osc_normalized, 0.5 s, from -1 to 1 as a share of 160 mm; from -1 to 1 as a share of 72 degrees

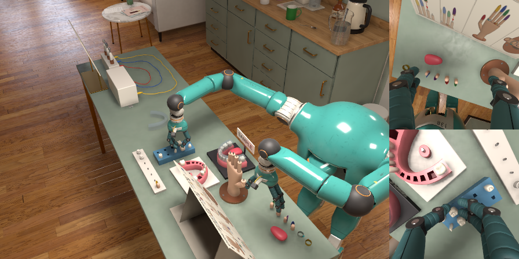R 396 -587 921, 1 0 -100, 59 -81 0, 12, tips 0 -15 145, 12 14 147, -12 14 147. L 431 -86 989, 0 0 -100, 0 -100 0, 126, tips 0 75 145, 12 -74 147, -12 -74 147. Base. Camera 1205 395 2039, -53 -57 -63, -71 70 -4

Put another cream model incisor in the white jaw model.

[-0.031, -0.200, -0.160, 0.000, 0.000, 0.000, 0.80, 0.000, 0.000, 0.000, 0.000, 0.000, 0.000, 0.000, 0.000, 0.000, 0.000, 0.000, 0.000, 0.000, 0.000, 0.000, -1.00, 0.000, 0.000, 0.000, 0.000, 0.000, 0.000, 0.000, 0.000, 0.000, 0.000, 0.000, 0.000]
